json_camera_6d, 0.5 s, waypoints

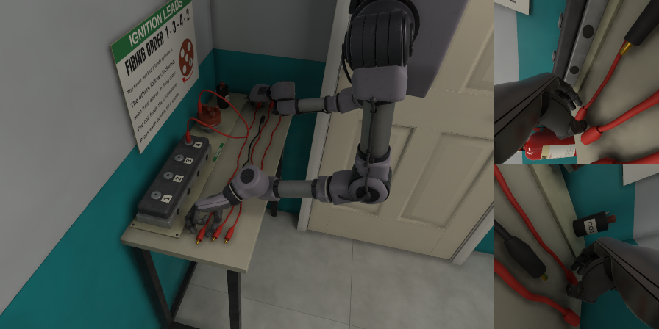R 49 -267 1512, 3 19 98, -95 -31 9, 28, tips 15 25 124, 22 68 125, 5 68 125, -11 40 66, -27 38 59. L -136 197 1008, -28 95 15, 95 29 -8, 28, tips 15 -25 124, 22 -69 125, 5 -68 125, -11 -40 66, -27 -38 59. Base. Camera 1647, 1 -74 -68
{"right": {"position": [0.049, -0.267, 1.512], "rotation": [-0.318, 0.932, -0.172, -0.948, -0.307, 0.090], "gripper": 0.028, "thumb": [0.015, 0.025, 0.124], "index": [0.022, 0.068, 0.125], "middle": [0.005, 0.068, 0.125], "ring": [-0.011, 0.040, 0.066], "little": [-0.027, 0.038, 0.059]}, "left": {"position": [-0.136, 0.197, 1.008], "rotation": [0.120, -0.124, 0.985, 0.953, 0.293, -0.079], "gripper": 0.028, "thumb": [0.015, -0.025, 0.124], "index": [0.022, -0.069, 0.125], "middle": [0.005, -0.068, 0.125], "ring": [-0.011, -0.040, 0.066], "little": [-0.027, -0.038, 0.059]}, "base": [0.000, 0.000, 0.000]}

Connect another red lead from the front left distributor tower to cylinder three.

{"right": {"position": [0.049, -0.266, 1.514], "rotation": [-0.317, 0.932, -0.173, -0.948, -0.306, 0.090], "gripper": 0.019, "thumb": [0.015, 0.030, 0.124], "index": [0.022, 0.063, 0.125], "middle": [0.005, 0.063, 0.125], "ring": [-0.011, 0.040, 0.066], "little": [-0.027, 0.038, 0.059]}, "left": {"position": [-0.136, 0.200, 1.010], "rotation": [0.121, -0.126, 0.985, 0.953, 0.293, -0.080], "gripper": 0.020, "thumb": [0.015, -0.030, 0.124], "index": [0.022, -0.064, 0.125], "middle": [0.005, -0.064, 0.125], "ring": [-0.011, -0.040, 0.066], "little": [-0.027, -0.038, 0.058]}, "base": [0.000, 0.000, 0.000]}
